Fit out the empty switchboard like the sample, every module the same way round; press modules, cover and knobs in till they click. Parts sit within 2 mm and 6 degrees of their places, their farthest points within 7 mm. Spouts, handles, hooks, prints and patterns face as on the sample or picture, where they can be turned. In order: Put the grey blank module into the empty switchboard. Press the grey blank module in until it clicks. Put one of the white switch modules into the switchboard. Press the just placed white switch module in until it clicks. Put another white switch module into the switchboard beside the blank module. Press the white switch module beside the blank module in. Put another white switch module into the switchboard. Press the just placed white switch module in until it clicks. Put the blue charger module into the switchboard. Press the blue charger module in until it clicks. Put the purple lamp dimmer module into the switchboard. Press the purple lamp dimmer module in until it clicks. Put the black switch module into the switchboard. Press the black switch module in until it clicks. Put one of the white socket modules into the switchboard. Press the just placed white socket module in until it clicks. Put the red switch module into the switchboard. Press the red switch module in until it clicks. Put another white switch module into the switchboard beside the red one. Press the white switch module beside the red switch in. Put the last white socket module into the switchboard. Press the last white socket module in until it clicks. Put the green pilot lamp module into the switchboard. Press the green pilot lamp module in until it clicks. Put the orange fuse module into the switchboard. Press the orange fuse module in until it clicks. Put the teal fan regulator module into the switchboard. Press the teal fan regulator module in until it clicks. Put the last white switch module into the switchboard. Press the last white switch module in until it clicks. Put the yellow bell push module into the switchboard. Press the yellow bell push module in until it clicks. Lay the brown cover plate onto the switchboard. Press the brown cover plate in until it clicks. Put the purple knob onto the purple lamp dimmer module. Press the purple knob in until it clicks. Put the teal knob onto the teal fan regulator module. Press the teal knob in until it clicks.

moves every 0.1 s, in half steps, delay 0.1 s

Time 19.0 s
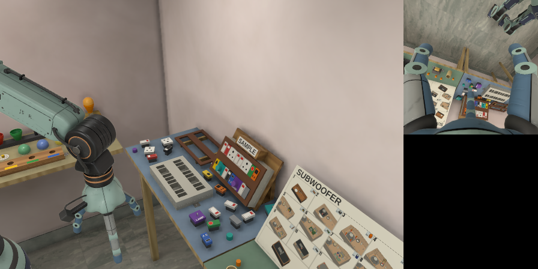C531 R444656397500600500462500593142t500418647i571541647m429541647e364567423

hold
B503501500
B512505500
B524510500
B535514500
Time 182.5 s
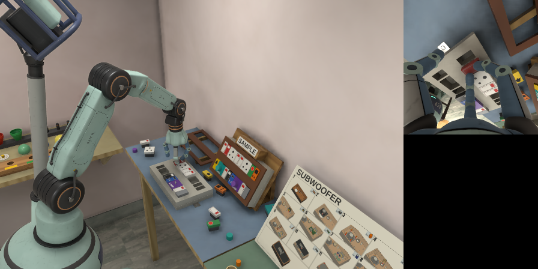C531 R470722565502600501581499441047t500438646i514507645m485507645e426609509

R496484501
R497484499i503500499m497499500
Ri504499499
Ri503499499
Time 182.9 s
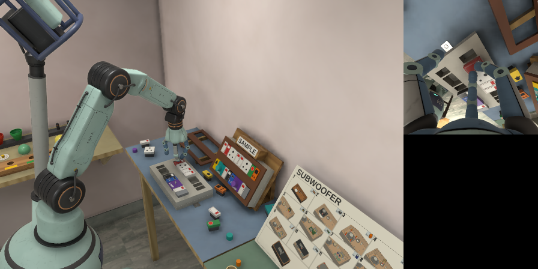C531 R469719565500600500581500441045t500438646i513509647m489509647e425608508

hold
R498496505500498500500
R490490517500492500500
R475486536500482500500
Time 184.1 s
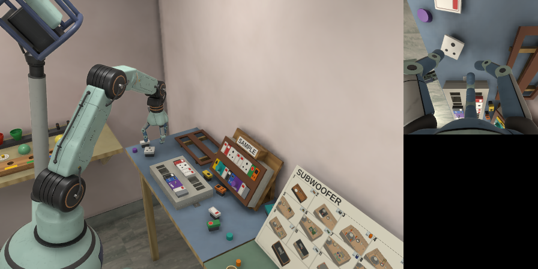C531 R444717600500600499600500501048t500438646i515508646m485509647e418615525

R439514585502454499500
R452522569503464501500
R470528544501478502500
R487528520500488500500
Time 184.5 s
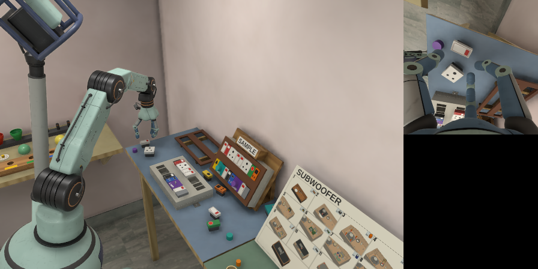C531 R432720617500600499595500531048t500438646i515508646m485509647e413625537

R495516509
hold
hold
R499514498
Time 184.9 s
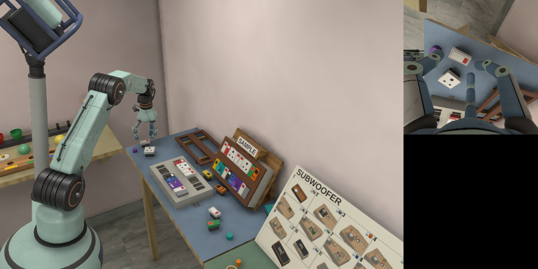C531 R431723618500600499594500534048t500438646i515508646m485509647e412628540

R499528498503500501500
R497532499
R499526498
R500516500
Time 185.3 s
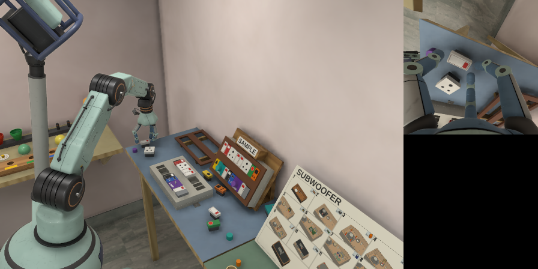C531 R431729618500600500594500534048t500438646i515508646m485509647e413630541

hold
hold
hold
Rt500513500i494497500m506496500
hold
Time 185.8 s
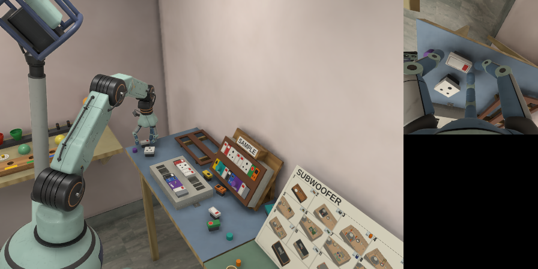C531 R431730618500600500594500534048t500439646i515508646m485509647e413630541

hold
Rt500505500i497498500m504498499
Rt500507500i496497499m506497498
Rt500510499i494495498m507495497
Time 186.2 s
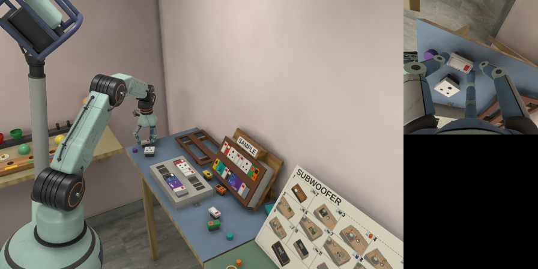C531 R431730618500600500594500534035t500449647i510507647m490507647e413630541

Rt500512499i493494497m508494496
Rt500513499i492493496m508492495
Rt500514499i492492495m507491495
Rt500515498i491491493m507490494
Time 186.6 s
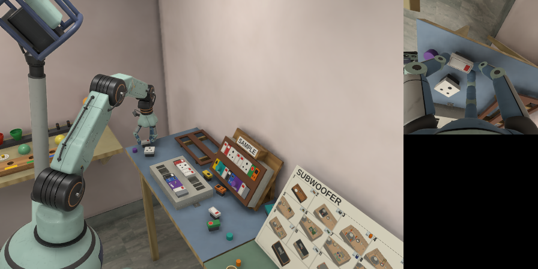C531 R431730618500600501594500534032t500450647i509506648m492506647e413630541

hold
hold
R500480500
R504456494
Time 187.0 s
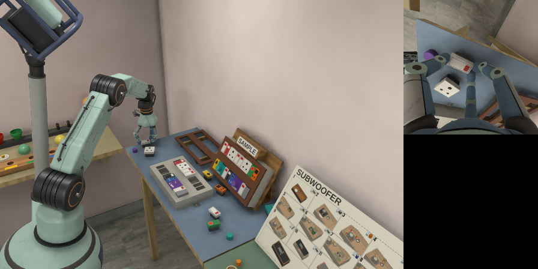C531 R431729618500600500594500534031t500450647i508506647m492506647e413630541

R521436477500498500500
R541432456500496500500
R560450433500494500500
R573474417498492501500
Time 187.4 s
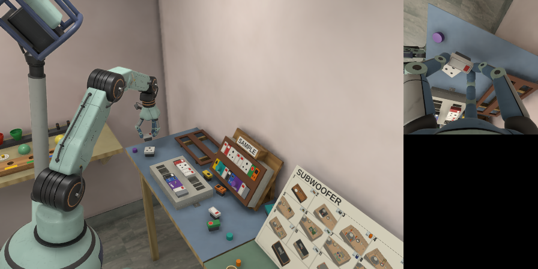C531 R439715609500600501593500537031t500450647i508506647m492506647e415620531

R579492412498492501500
R582498409500492500500
R580500410500490500500
R580500410497490499500
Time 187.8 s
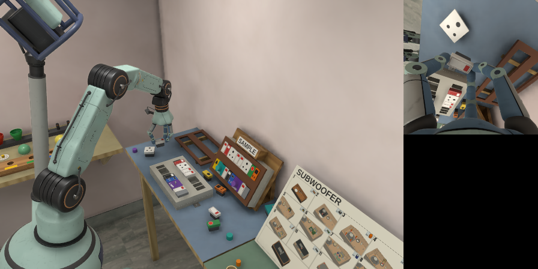C531 R454714592499600501591500542031t500450647i508506647m492506647e420614522

R577502413497492499500
R570506422500494500500
R549514444500496500500
R528518467
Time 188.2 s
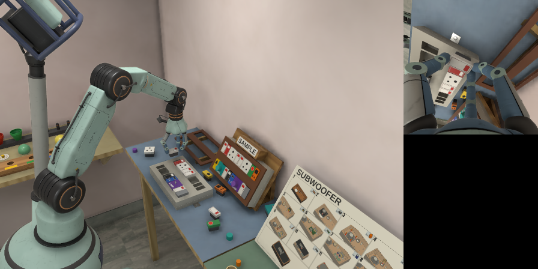C531 R471716574499600501588500547031t500450647i508506647m492506647e426610512

R513514489499498498500
hold
hold
hold
R500502500
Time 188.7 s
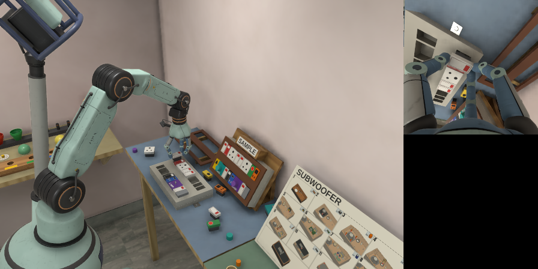C531 R472718572500600501588500548031t500450647i508506647m492506647e427611511

R501506497499500498500
R501510497
R502510499
R502510499
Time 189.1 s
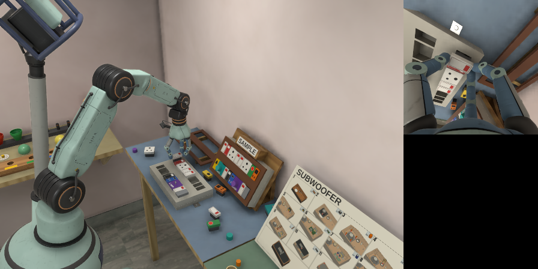C531 R472719572501600501588499548031t500450647i508506647m492506647e427611512

R500508500
R500506500
R500504500
hold
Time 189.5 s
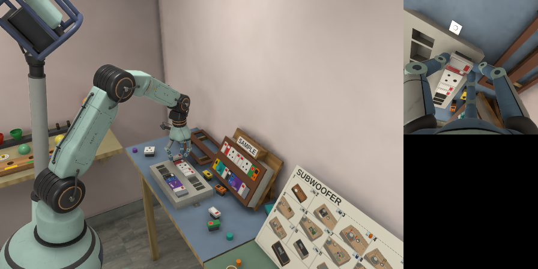C531 R473721572501600501588499548031t500450647i508506647m492506647e427612512

hold
R500514500
R500526500502498499500
hold
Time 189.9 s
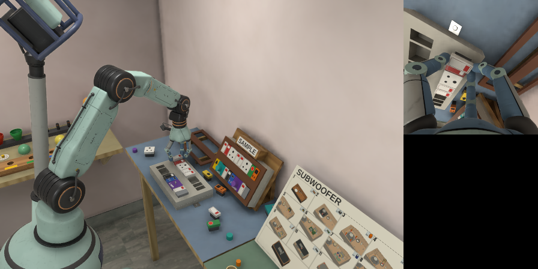C531 R473722572501600501587499548030t500450647i507505646m492505646e428612513

R500506500
R500500500t500503500i503499501m498499501
Rt500505500i504499502m497499501
Rt500507499i505498502m497498501
Rt500510499i505497502m497497501
Rt500493500i510501501m492502501
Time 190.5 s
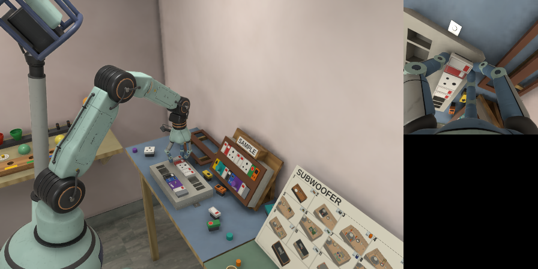C531 R472723572501600501587499549033t500449647i510506648m491506647e428612513

Rt500482499i513504500m487504500
Rt500477498i511504499m489503499
Rt500488499i503504499m492504499
Rt500502500i496501499m501501499
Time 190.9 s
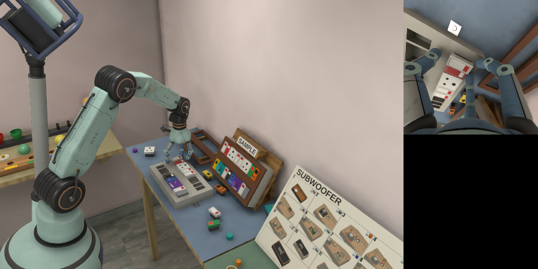C531 R473723572501600501587499549061t500429645i521510647m480509646e428612513

Rt500508501i495499499m504500500
Rt500507501i496498500m505498501
Rt500504501
Rm502499500
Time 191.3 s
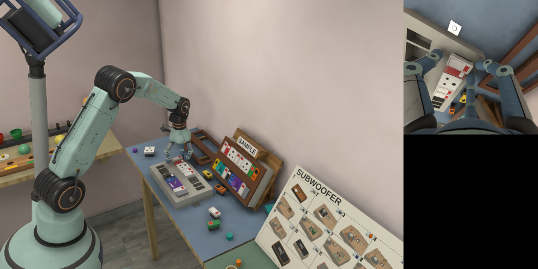C531 R473723572501600501587499549051t500437646i516509647m483509647e428612513

Rt500501500
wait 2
R502480499500516500500
R500462500499536503500
R488466498499566503500
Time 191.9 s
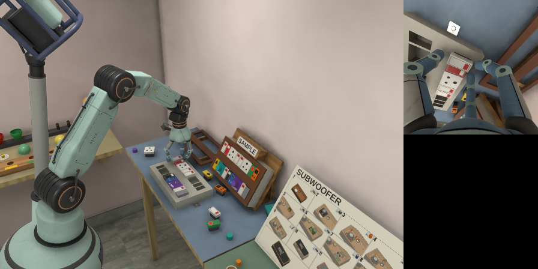C531 R473720572501600501591499542049t500438647i515509647m485509647e428612512

R479480496498594501500
R473492496500608500500
R473502496501606502500
R479512496501586502500
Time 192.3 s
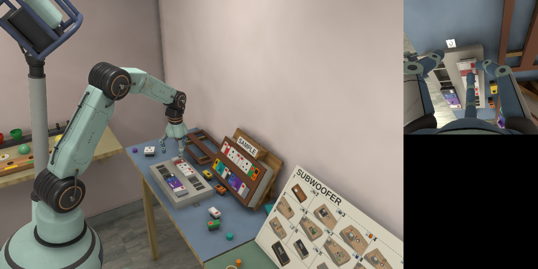C531 R468717571500600501597500474049t500438647i515509647m485509647e425609510

R490520497500558500500
R496530500500532500500
R498538501
R499540498
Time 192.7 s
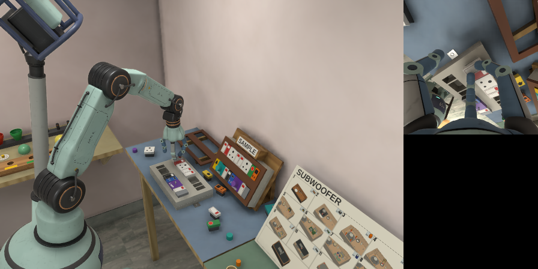C531 R466721571501600501580500440047t500438647i515508646m486508645e424609510

R497546499i501503502m496503503
R497538499i504504504m494505505
R496532500i506506505m495506505
R496506500
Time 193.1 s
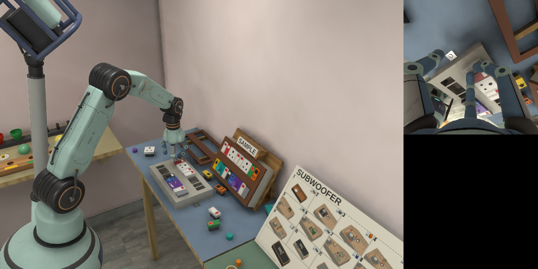C531 R466723571502600501580500440042t500438647i511506643m489506643e425610511

R497482499i508507506m494507506
R500478500
Ri500498500m499498500
Ri497496498
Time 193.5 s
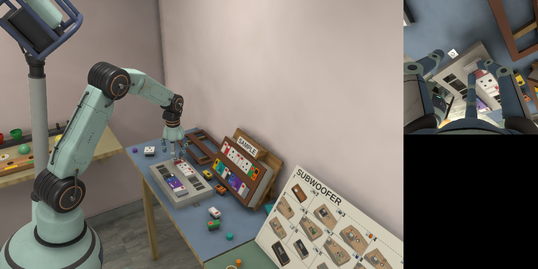C531 R466719571500600501580500441053t500438647i518512649m484512648e424609510

R500500500
R498498501500496500500m501499499
R492492507500482500500
R482486520500464500500
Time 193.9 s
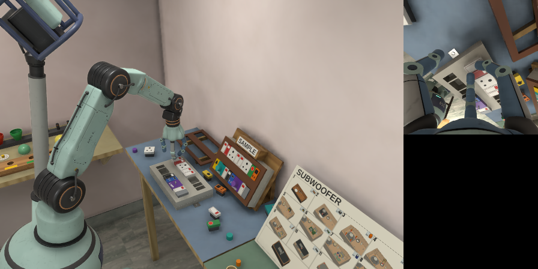C531 R465719571500600501584500445049t500438647i515509647m485508647e424608510

R467488535500436500500
R454494546500412500500
R446498554498398501500
R447498556498394501500
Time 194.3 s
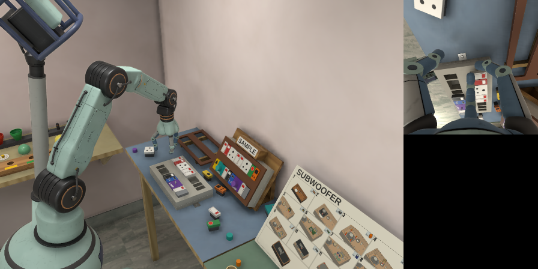C531 R456717580500600500600500501048t500438647i515509647m485508647e421609514

R446500558500392500500
R445502556501392502500
R445502556501392502500
R446502554500394500500
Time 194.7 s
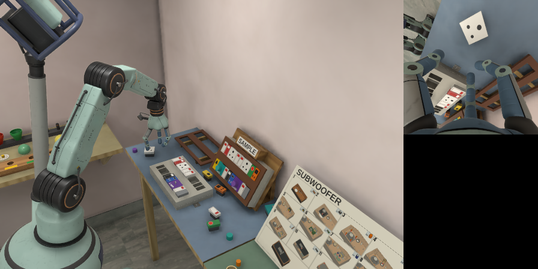C531 R446717591500600499575501566048t500438647i515509647m485508647e418611520

R446508554500394500500
R451516550501406502500
R465528536501430502500
R480534521500458500500
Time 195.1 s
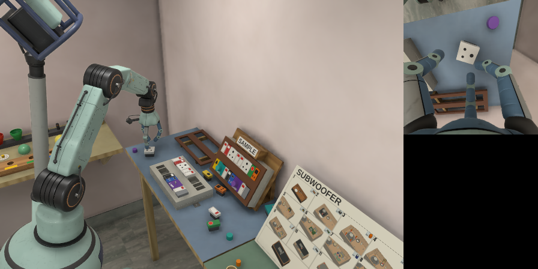C531 R435719602500600499512501599048t500438647i515509647m485509647e414616527

R491524510502480499500
hold
hold
hold
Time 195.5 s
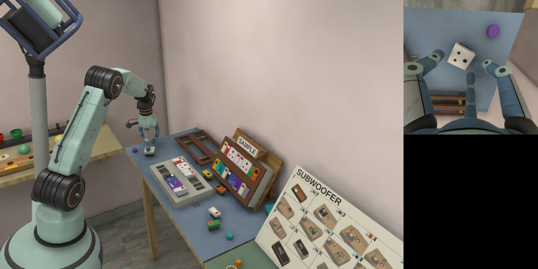C531 R433724604500600500498500600048t500438647i515509647m485509647e414618530

R500512500500502500500
R500524500500504500500
R500530500
R499526498
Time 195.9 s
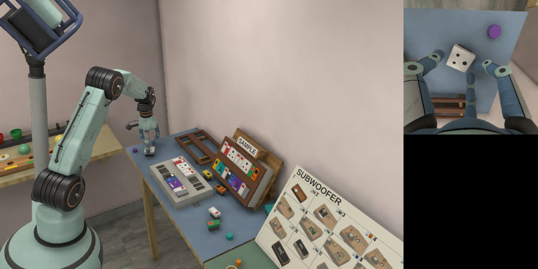C531 R433727604500600500500500600048t500438647i515509647m485509647e414619531

R499516498
hold
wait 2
Rt500513500i494496500m507496500
hold
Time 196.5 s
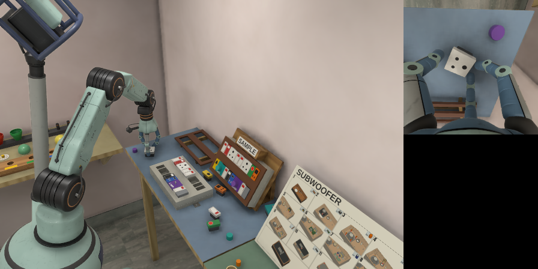C531 R433730604500600500500500600048t500439647i515509647m485508647e414620532

hold
Rt500505499i497498499
Rt500508499i495497498m504497498
Rt500510499i493496497m506495497
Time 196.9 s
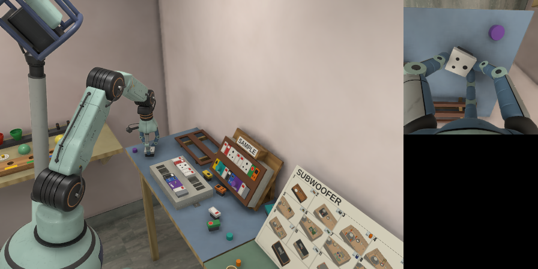C531 R433730604500600500500500600035t500448647i511506648m490506648e414620532

Rt500512499i492494496m507494496
Rt500513500i491493496m508492495
Rt500514499i492491495m508491494
Rt500515499i492490494m509490493
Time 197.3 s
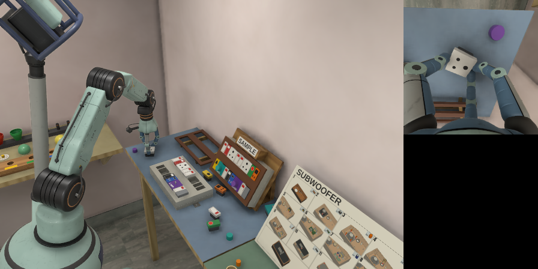C531 R433730604500600500500500600032t500450647i508507647m491507647e414620532

hold
hold
R500480500
R503458497500502500500
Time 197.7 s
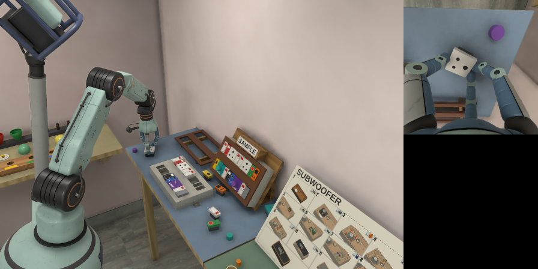C531 R433730604500600500500500600031t500450647i508506647m491506647e414620532

R512432482500508500500
R525420464500516500500
R542434438500526500500
R557460415498536501500
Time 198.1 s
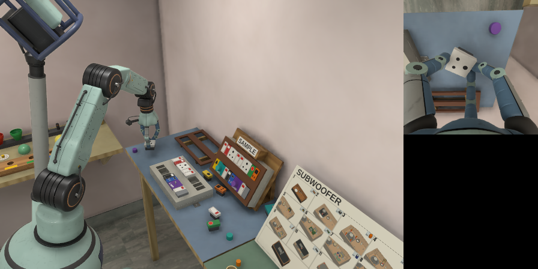C531 R436717600500600500506500600031t500450647i508506647m492506647e414614525

R565482403498542501500
R568494400500544500500
R566500401500542500500
R566500401498542501500
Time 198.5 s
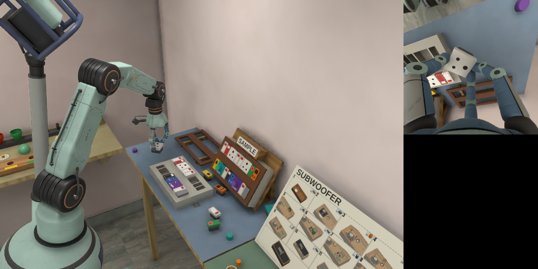C531 R449711581500600500535500594031t500450647i508506647m492506647e417606511

R565500403498542501500
R568500402498544501500
R567500402498542501500
R568500402499544498500
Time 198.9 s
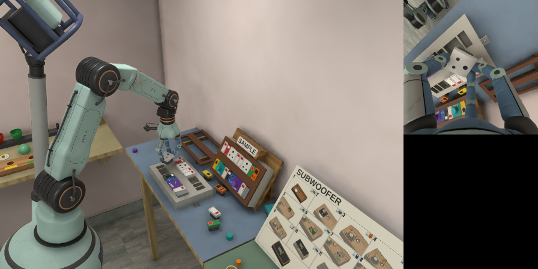C531 R463711559499600500562500578031t500450647i508506647m492506647e419601500

R570500405499542498500
R574502417498538501500
R581506455498528501500
R584514490497518499500
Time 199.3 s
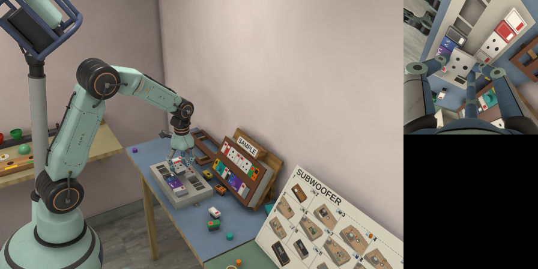C531 R478711539499600501583500555031t500450647i508506647m492506647e422600493

R557526508499508498500
R524534506
R503524503499500498500
hold
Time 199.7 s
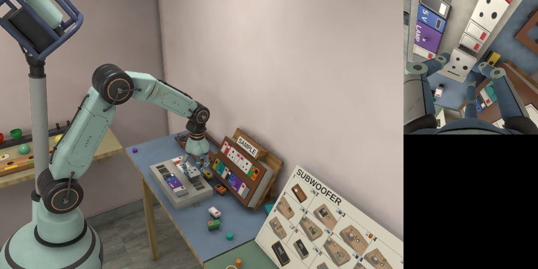C531 R491717538499600501588501548031t500450647i508506647m492506647e431606496

hold
R500500500
hold
R503504501503500501500
R503508503505500502500
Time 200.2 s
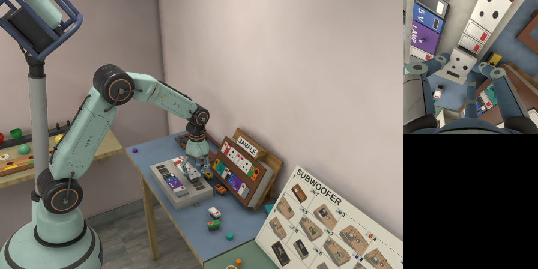C531 R491718538499600500588500548031t500450647i508506647m492506647e431607497

R503508501
R500508500
R500508500
R500508500
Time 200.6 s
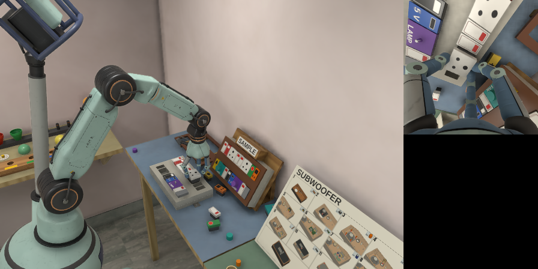C531 R491719538499600502588500548031t500450647i508506647m492506647e432607497

hold
hold
hold
R498516501501500502500
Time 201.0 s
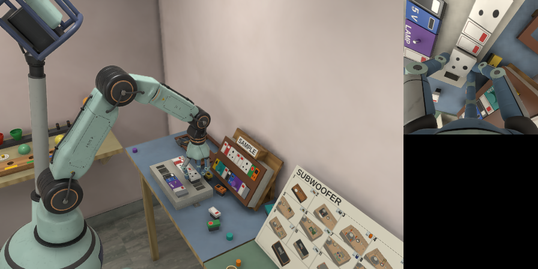C531 R491720538498600502588500548031t500450647i508506647m492506646e432608497

R499528503
R500518500
R500502500t500503499i502499500m499499501
Rt500504498i503499500m498499502
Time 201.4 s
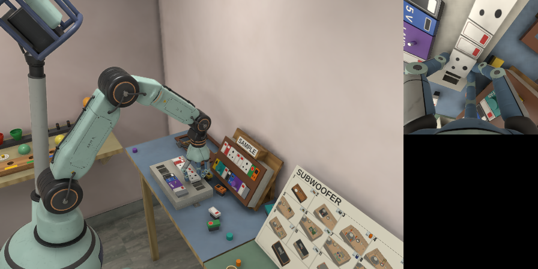C531 R491723538497600503588501548030t500450647i507505646m492505646e434609498

Rt500506497i504498500m497498502
Rt500509498i503497500m498497501
Rt500511499i502495500m499495500
Rt500499500i508500500m495499500
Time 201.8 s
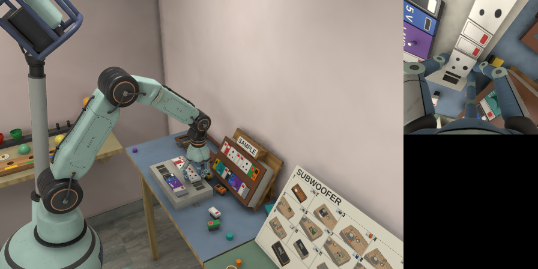C531 R491723538498600503588501548033t500449645i509507647m491506648e434609498

Rt500491500i512503499m492501500
Rt500482500m489502500
Ri510505498m489503500
Rt500498500i500502500m494504500
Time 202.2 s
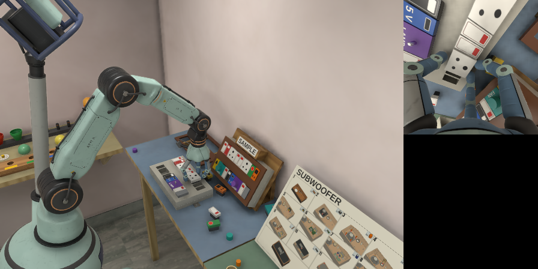C531 R491723538498600503588501548048t500441646i518508646m485508648e434609498

Rt500506500i495500501m502501500
Rm505499500
Rt500502501i495498501
Rm503499499
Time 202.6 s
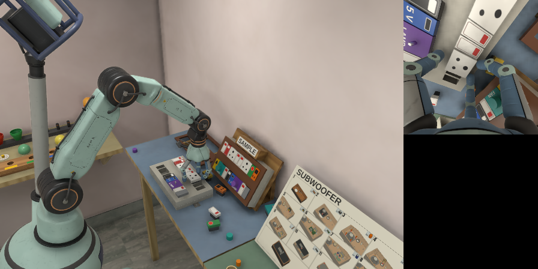C531 R491723538498600503588501548052t500439646i517510646m482510648e434609498

Rt500499501
Rt500499500
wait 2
R501480502499506503500
R500462500495516504500
